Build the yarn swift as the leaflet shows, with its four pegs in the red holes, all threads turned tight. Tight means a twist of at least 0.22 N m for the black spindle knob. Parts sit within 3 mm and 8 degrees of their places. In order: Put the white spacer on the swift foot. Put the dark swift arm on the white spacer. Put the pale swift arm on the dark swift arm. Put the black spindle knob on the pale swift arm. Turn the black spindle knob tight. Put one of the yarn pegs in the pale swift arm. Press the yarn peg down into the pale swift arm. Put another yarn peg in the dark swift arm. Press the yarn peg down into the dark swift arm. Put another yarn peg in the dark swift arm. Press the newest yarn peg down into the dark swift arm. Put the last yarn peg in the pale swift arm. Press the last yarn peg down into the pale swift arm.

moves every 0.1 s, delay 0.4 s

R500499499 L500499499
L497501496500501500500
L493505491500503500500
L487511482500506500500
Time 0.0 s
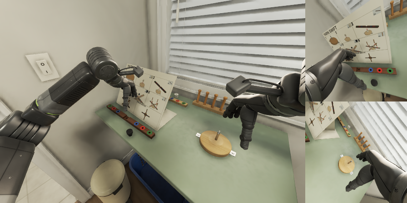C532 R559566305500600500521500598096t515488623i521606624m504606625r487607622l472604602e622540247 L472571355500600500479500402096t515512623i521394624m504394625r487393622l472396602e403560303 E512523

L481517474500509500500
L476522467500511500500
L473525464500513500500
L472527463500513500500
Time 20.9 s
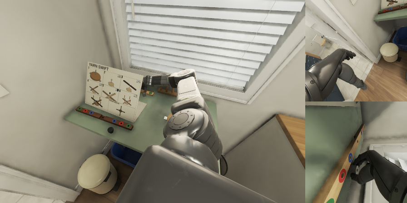C543 R483644447519574564406494534024t515526624i523566625m506566625r490541565l479539558e541572357 L378589208500600500560500420096t515512623i521394624m504394625r487393622l472396602e416567119 E438543

R508471484500505500500t502524492i499488497r500500497l500500498
R519468476499510500500t502523493i499489497m499489496l500501498
R533474471499515500500t502524492r500501497l500501498
R542484470498518500500t502526491i498487496m499488495
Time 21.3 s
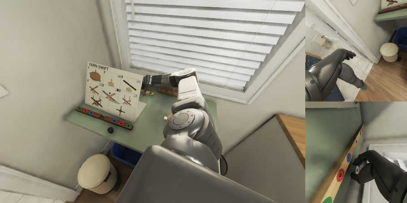C543 R483641446519574564406494534024t515527624i523565625m507565625r490541561l479539555e543571356 L378589208500600500560500420096t515512623i521394624m504394625r487393622l472396602e416567119 E438543

R547490470498520501500t502528489i498486495m499487494l500501499
R548492470498521501500m500486494r499501499l500501499
R548492470499521500500e526478485
R547492470499521500500t502528489i498485495r499501499l500501499e523481485
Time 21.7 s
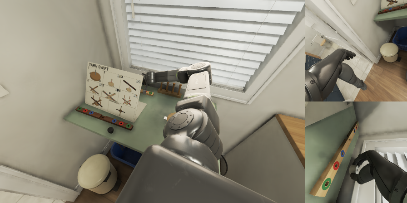C543 R492631437528575560412494547024t515527624i524565625m506566625r490541558l479540552e553562354 L378589208500600500560500420096t515512623i521394624m504394625r487393622l472396602e416567119 E438543

R544492469498521500500t503529489r500501499e521483485
R541492467498522500500e518485486
R533492466499521500500t502528490i497486495
R526492464499521500500t502527491i497487496m499487495
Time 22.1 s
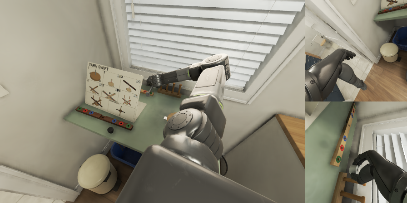C543 R511628425542576550428494569023t515527624i524565625m507566625r490542557l478541551e564552349 L378589208500600500560500420096t515512623i521394624m504394625r487393622l472396602e416567119 E438543

R519492462499521499500t502526491
R513492460500521499500t502525491m499488495
R510492460500521498500
R509492459500522498500t502524492i499487496
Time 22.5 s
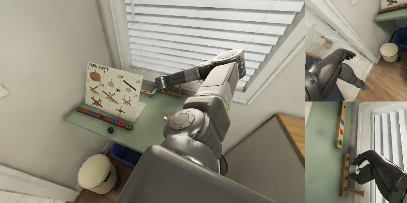C543 R526625412553577536450494587023t515527624i524565625m507566625r490543556l478542551e571546343 L378589208500600500560500420096t515512623i521394624m504394625r487393622l472396602e416567119 E438543

R509492459499522498500 L499500500
R509492459499521499500t502525491
R510492460499521499500
R510492460499521499500e500508501
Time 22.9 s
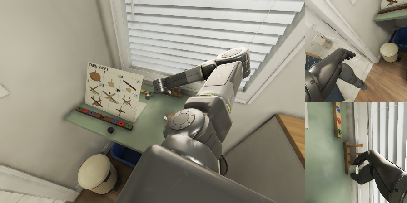C543 R532622398560577522473494596024t515527624i523565625m507566625r490543556l478542551e573544341 L378589208500600500560500420096t515512623i521394624m504394625r487393622l472396602e416567119 E438543

R510492459499521498500e499508502
R509492460499521498500
R509493463499520498500e497499503
R508493466499518499500e493488503
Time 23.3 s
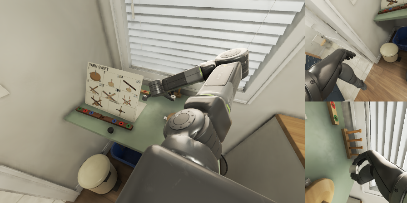C543 R536619381565576504501494600023t515527624i524565625m507566625r490543556l478542551e573545342 L378589208500600500560500420096t515512623i521394624m504394625r487393622l472396602e416567119 E438543

R508496467499517499500e489482504
R508502468499517499500e488485505
R506509474499514499500e489493506
R503514485499508499500e490499507
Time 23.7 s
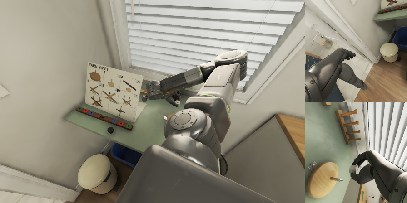C543 R540615364564575485530493595023t515527624i524565625m507566625r490543556l478542551e573546342 L378589208500600500560500420096t515512623i521394624m504394625r487393622l472396602e416567119 E438543

R500514494499503500500t502523492i498488496e491501506
R499510499499501500500t502517495i498491497m499491496e492500505
R499505500
Rt502518495
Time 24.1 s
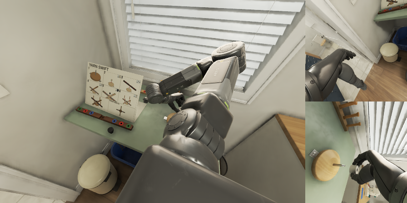C543 R543617352561575472548493587023t515527624i524565625m507566625r490543556l478542551e569541344 L378590208500600500560500420096t515512623i521394624m504394625r487393622l472396602e416567119 E438543

Rt501521494i498489497m500491497
Rt501524492i498488496m500489496
Rt502525492
Rt502527491i498485496m500487495
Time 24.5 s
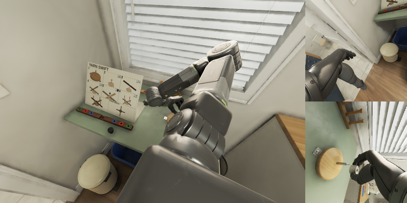C543 R544621351560574470550494587024t516526624i524565625m506565625r490543556l478542551e566541346 L378590208500600500560500420096t515512623i521394624m504394625r487393622l472396602e416567119 E438543

hold
R499499501m499487495
Rt502526492i498486496
Rt502524492i499487496m499488496
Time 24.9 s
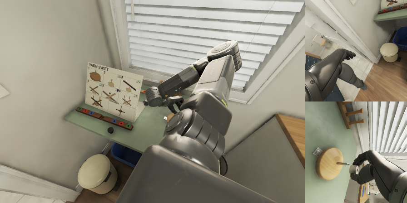C543 R544621351560574470550494587024t515527624i523565625m506565625r490543556l478542551e566541346 L378590208500600500560500420096t515512623i521394624m504394625r487393622l472396602e416567119 E438543

Rt501522493i499488496m500489496
R499500500t501520494i499489496m500490496
Rt501518495i498490497m500491497
R498500501t501517495i498491497
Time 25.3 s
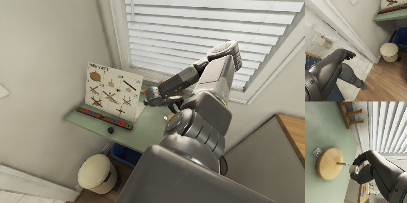C543 R544621351560574470550494587023t515526624i523565626m506565625r490543556l478542551e566541346 L378590208500600500560500420096t515512623i521394624m504394625r487393622l472396602e416567119 E438543

R497500507501500502500m500492497
R496502514503500505500t501518495
R496503513t501520494i498490497m499490496
R498504506t502522494i498489497m499489496
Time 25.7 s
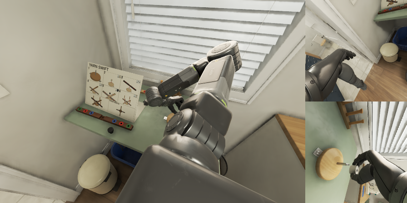C543 R543621351560574471550494587024t515526624i524565625m506565625r490543556l478542551e566541346 L378590208500600500560500420096t515512623i521394624m504394625r487393622l472396602e416567119 E438543

R498506501
R499507500t502522493
R499508500
R500507500
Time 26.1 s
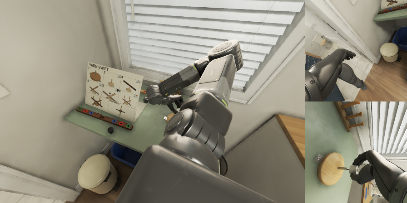C543 R542622356557578472550494586024t515526624i524565625m506565625r490543556l478542551e566540346 L378590208500600500560500420096t515512623i521394624m504394625r487393622l472396602e416567119 E438543

R499507500t501520494m500490496
R499508500
R499511500
R499514500
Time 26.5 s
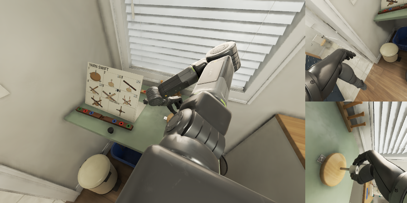C543 R542625356557578472550494586024t515526624i523565625m506565625r490543556l478542551e565542347 L378590208500600500560500420096t515512623i521394624m504394625r487393622l472396602e416567119 E438543

R499516500
R499517500
R499514500t501519495i499490497
R499511500
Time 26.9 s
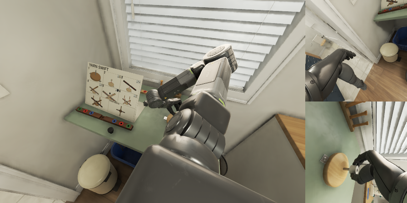C543 R542629356557578473550494586024t515526624i523565625m507565625r490543556l478542551e564544348 L378590208500600500560500420096t515512623i521394624m504394625r487393622l472396602e416567119 E438543

R499506500
R499503500m499491496
R499501500
hold
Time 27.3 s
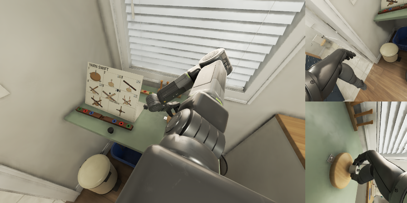C543 R542635355557577472550494586024t515526624i524565625m507565625r490543556l478542551e562548349 L378590208500600500560500420096t515512623i521394624m504394625r487393622l472396602e416567119 E438543

Rt502522493i498489497m500489496
Rt503526491i498487496m500488495
Rt503528490i498486496m499486495
Rt502516496i499492498m499492497
Rt500501500i500499500m500499500
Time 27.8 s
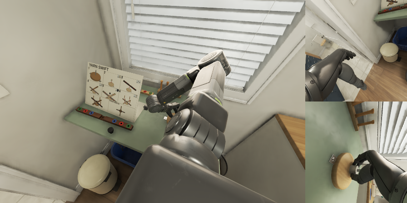C543 R542637356557578473550494586024t515526624i524565625m506565625r490543556l478542551e562550350 L378590208500600500560500420096t515512623i521394624m504394625r487393622l472396602e416567119 E438543

R499499500t500499500i500501500m501501500
Rt500498500i500502500m500502500
R499494500t500498500i500503500m500502500
R500484500t500498500i500503500m500502500
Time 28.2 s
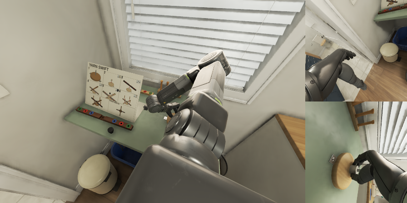C543 R542637356557578473550494586024t515526624i523565625m506565625r490543556l478542551e562550350 L378590208500600500560500420096t515512623i521394624m504394625r487393622l472396602e416567119 E438543

R500470500t500493500i500508500m500508500r500498502l500499501
R499456500t501489500i500513500m500513500r500498506l501498505
R492454498499499502500t501489500i500513500m500513500r500500505l500498504
R477464495498497507500r500499503l501499506e503477492
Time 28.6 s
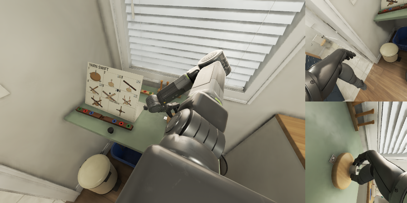C543 R542636355557578473550494586029t514523624i523567626m506568626r490543556l478542551e562549350 L378590208500600500560500420096t515512623i521394624m504394625r487393622l472396602e416567119 E438543

R461481493496495511500r500500502e491488502
R450496491494494513500t500499500r500500502l501499504e484502510
R445506491492494515500r500500502l500500502e487521513
R444510490492494516500r500500502e489535514
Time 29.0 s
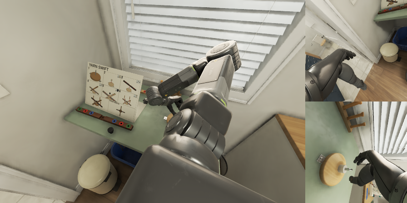C543 R542624355557578473550494586047t515515625i523577626m506578626r490541560l478540554e566540346 L378590208500600500560500420096t515512623i521394624m504394625r487393622l472396602e416567119 E438543

R444509491492495516500r500500502l500500501
R444510490492495515500r500500502
R444511491491496515500
R444510491491496514500
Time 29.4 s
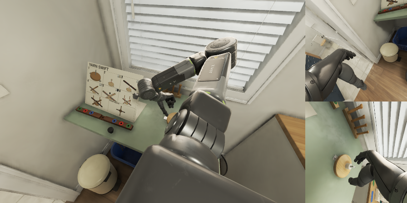C543 R524618352544585471543509590057t515510624i523583626m506583626r490541563l479539559e562540348 L378589208500600500560500420096t515512623i521394624m504394625r487393622l472396602e416567119 E438543

R445509491491496514500
R445510490491497514500e471539504
R444510492491498513500e468530504
R443509494492499512500e464524504
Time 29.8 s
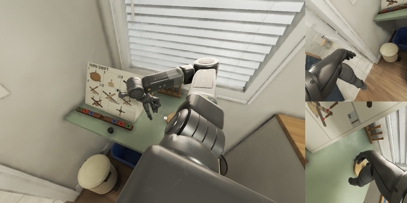C543 R501623348528589464533527591057t515510624i523583626m506583626r490541565l479539560e556559353 L378590208500600500560500420096t515512623i521394624m504394625r487393622l472396602e416567119 E438543

R443507498495499509500e459519503
R443504504500501506500e452513503
R443501510504502503500e447505503
R444498516509504499500e443495503
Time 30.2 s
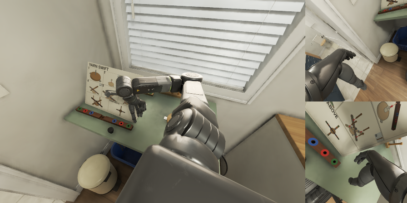C543 R482626345516588455524541588057t515510624i523583626m506583626r490541566l479539560e545576355 L378590208500600500560500420096t515512623i521394624m504394625r487393622l472396602e416567119 E438543

R446496520512505497500e441486501
R446495523514505495500e437481497
R447495523514506495500e438477493
R447494523514506494500e436473487
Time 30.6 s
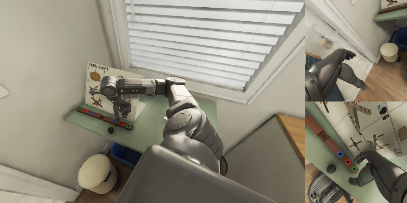C543 R456629345507587451519547586057t515510625i523583626m506583626r490541566l479539560e526582357 L378590208500600500560500420096t515512623i521394624m504394625r487393622l472396602e416567119 E438543

R450497523514506494500e437474481
R454504521512505495500e441485475
R465512516510504496500e453496475
R482516508
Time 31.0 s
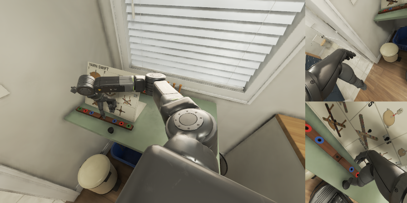C543 R435627354510593465527531591057t515510625i523583626m506583626r490541566l479539560e502575356 L378590208500600500560500420096t515512623i521394624m504394625r487393622l472396602e417567119 E438543

R495515503
R502511500
R502505500
hold
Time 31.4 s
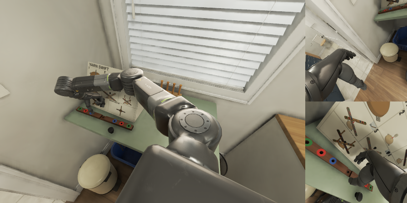C543 R417629363515597480536513592057t515510625i523583626m506583626r490541566l479539560e480568347 L378590208500600500560500420096t515512623i521394624m504394625r487393622l472396602e417567119 E438543

hold
hold
hold
hold
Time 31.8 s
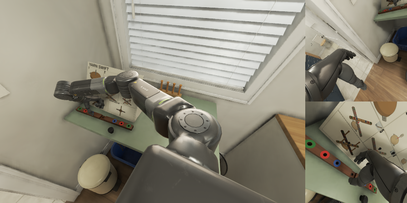C543 R416633364516597482536512593057t515510625i523583626m506583626r490541566l479539560e477570345 L378590208500600500560500420096t515512623i521394624m504394625r487393622l472396602e417567119 E438543

hold
R502499500
R503499500
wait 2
R502499500
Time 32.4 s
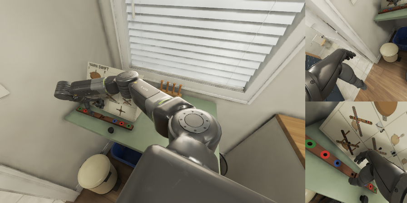C543 R416633364515597482536512593057t515510625i523583626m506583626r490541566l479539560e477570345 L378590208500600500560500420096t515512623i521394624m504394625r487393622l472396602e417567119 E438543

hold
Rt500501500i500499500m500498500
R501510497t500507500i500494500m500493500
R500525494t500512500i500488500m500487500
R501529494t500512500i500488500m500487500
R501520497501500500500t500511500i500487500m500487500
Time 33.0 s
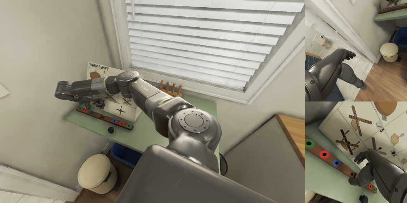C543 R416633364515597482536512593057t515510625i523583626m506583626r490541566l479539560e478570346 L378590208500600500560500420096t515512623i521394624m504394625r487393622l472396602e417567119 E438543

R501509499t500510500i500494500m500494500
Rt500506500i500494500m500498499
Rt501508497i499495498m500494497l500500499
R501501500t502522492i498487496m499486494r500500498l501500497
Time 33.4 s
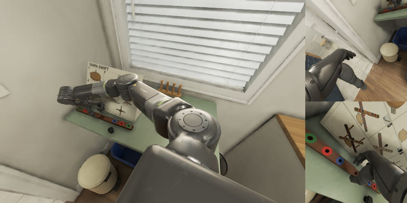C543 R416639363516597481536512593040t515518625i524574626m506573626r490541566l479539560e477574344 L378590208500600500560500420096t515512623i521394624m504394625r487393622l472396602e417567119 E438543

Rt504535485i498481493m499480491r500500497
Rt504537484
R501498500t505538484i498481493m499481492r500500497l501500497
R501497500t504537484r500500497
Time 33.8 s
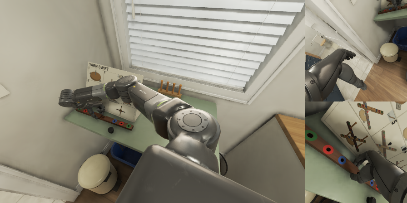C543 R416643362516597482536511593027t515525625i524567626m506567626r490541566l478539560e477575344 L378590208500600500560500420096t515512623i521394624m504394625r487393622l472396602e417567119 E438543

R501490500
R502481501t504535485i497482494r500500497l500500498
R510470499499500501500t504534486i497483494m499482492l500500498
R522463498t504532487r500501497
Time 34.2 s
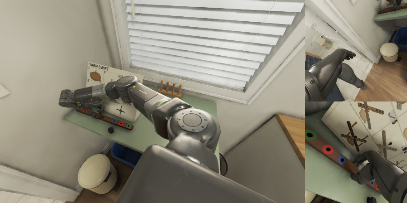C543 R416643362516597482536511593024t515526624i524565625m507565625r490541562l479539556e477575344 L378590208500600500560500420096t515512623i521394624m504394625r487393622l472396602e417567119 E438543

R537465496498500501500t503530489i498484495m500483493l500501498e536480525
R548474494497501501500e545475526
R556483493496501500500t503529489m500484493r499501499e549478523
R558486492495501500500t503528490i497485495r499501499l500501499e555483520
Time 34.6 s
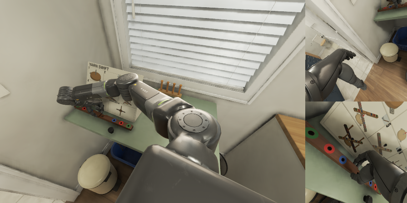C543 R417637362515597482536511593024t515526624i524565625m506565626r491540559l479539553e479572346 L378590208500600500560500420096t515512623i521394624m504394625r487393622l472396602e417567119 E438543

R558487492495501500500t503527490m498484493
R558488492495501501500t503527491m498485493r500501499l500501500
R558486492496501501500
R558486492496500501500t503529490m499484493l500501500
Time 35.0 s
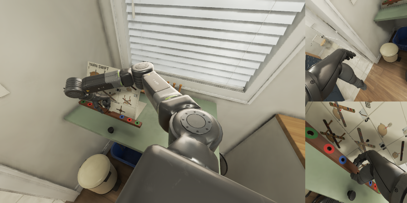C543 R434627360514597479536515592024t515526624i524565625m507566626r490541557l479540552e495563355 L378590208500600500560500420096t515512623i521394624m504394625r487393622l472396602e417567119 E438543

R558487491496500500500
R558487492495501500500t503531488i499483494m500483492
R557486492495501500500
R556487492496501501500
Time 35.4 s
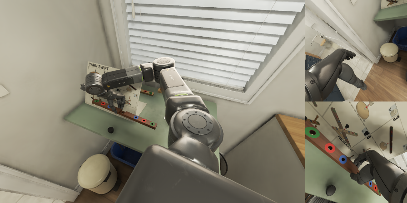C543 R453622357512596474537520591024t516526624i523566625m506565626r490542556l478541551e518560360 L378589208500600500560500420096t515512623i521394624m504394625r487393622l472396602e417567119 E438543

R556487492496500501500
R556487492496500501500
R556486492496501500500
R556487492496501500500
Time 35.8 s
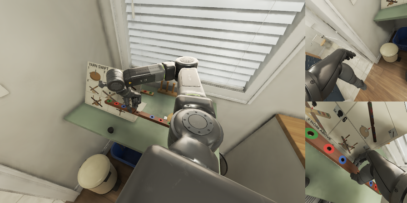C543 R478617353510594468537526589024t516526624i524565625m508565625r490543556l478542551e541558358 L378589208500600500560500420096t515512623i521394624m504394625r487393622l472396602e416567119 E438543

R555489494
R555490498e554483451
R553495507505500498500e543474451
R550501517511500495500e535474455
